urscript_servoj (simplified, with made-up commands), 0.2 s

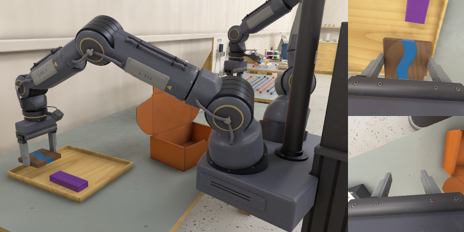R joints -34 4 -41 119 -21 56 4, 342 -289 211, 0 0 -100, 1 100 0, 60. L joints 27 55 7 56 -28 64 3, 583 442 62, 0 0 -100, -25 97 0, 87. Torso joints 514. Base. Camera -296 805 462, 64 -72 -29, -74 -67 2
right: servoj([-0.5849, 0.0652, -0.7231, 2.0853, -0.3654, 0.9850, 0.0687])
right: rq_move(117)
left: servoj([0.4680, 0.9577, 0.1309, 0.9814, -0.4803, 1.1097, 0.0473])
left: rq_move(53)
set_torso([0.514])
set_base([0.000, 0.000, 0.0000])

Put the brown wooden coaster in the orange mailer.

left: servoj([0.4414, 0.8149, 0.1466, 1.0887, -0.4754, 1.1608, 0.0089])
left: rq_move(76)
set_base([0.000, 0.000, 0.0001])
